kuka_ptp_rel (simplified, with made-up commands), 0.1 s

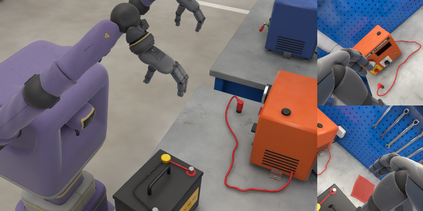R joints 142 0 -86 36 91 -98 36, 568 -60 515, 0 0 -100, 100 0 0, 83, tips 17 -11 104, 26 92 107, 7 92 107. L joints 152 63 -95 91 97 -100 30, 450 396 450, 0 0 -100, -100 -3 0, 65, tips 17 1 105, 26 -80 107, 7 -80 107. Torso joints 301. Camera 896 -768 1090, -34 69 -64, 90 44 0

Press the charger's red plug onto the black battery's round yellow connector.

R: PTP_REL {A1 0.03, A2 1.98, A3 0.29, A4 2.63, A5 -0.03, A6 -0.29, A7 0.67}
L: PTP_REL {A1 -2.22, A2 0.91, A3 -0.66, A4 0.15, A5 -2.10, A6 2.54, A7 -0.05}
L: GRIP(57.1)
L: SET_thumb({thumb_x 0.0, thumb_y -2.9, thumb_z 1.0})
L: SET_index({index_x 0.0, index_y 1.6, index_z -0.1})
